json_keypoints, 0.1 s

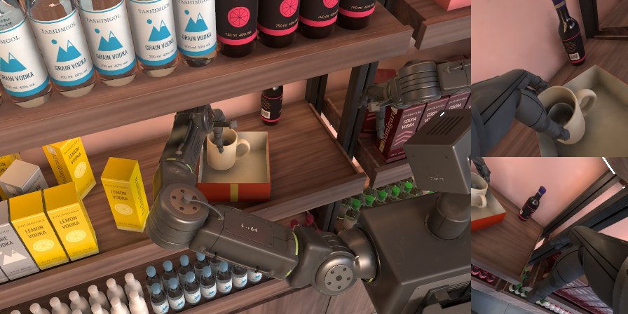R 348 12 272, 0 0 -100, 100 0 0, 81, tips 13 -10 103, 18 89 104, 3 90 105, -11 90 102, -24 88 86. L 528 314 113, -4 -22 -98, -96 29 -3, 73, tips 12 3 105, 17 -82 106, 3 -82 105, -11 -76 103, -23 -79 90. Camera -334 500 1034, 64 -17 -75, -25 -97 0
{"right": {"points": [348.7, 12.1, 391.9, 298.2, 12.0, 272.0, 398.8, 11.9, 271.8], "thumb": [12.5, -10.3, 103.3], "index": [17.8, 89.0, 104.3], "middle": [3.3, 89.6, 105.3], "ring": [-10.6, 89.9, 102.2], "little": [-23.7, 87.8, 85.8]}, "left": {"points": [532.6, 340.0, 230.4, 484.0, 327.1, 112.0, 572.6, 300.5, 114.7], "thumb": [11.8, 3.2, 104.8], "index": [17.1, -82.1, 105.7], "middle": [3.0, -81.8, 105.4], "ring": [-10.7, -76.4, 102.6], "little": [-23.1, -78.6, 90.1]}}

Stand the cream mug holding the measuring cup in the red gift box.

{"right": {"points": [348.1, 11.8, 392.0, 297.7, 11.9, 272.0, 398.3, 11.8, 272.0]}, "left": {"points": [532.1, 339.8, 217.3, 490.5, 324.8, 99.1, 565.1, 302.4, 101.4], "thumb": [12.0, -26.9, 104.8], "index": [16.7, -66.1, 107.4], "middle": [3.3, -69.0, 105.0], "ring": [-10.3, -74.0, 102.7], "little": [-23.1, -78.8, 90.0]}}
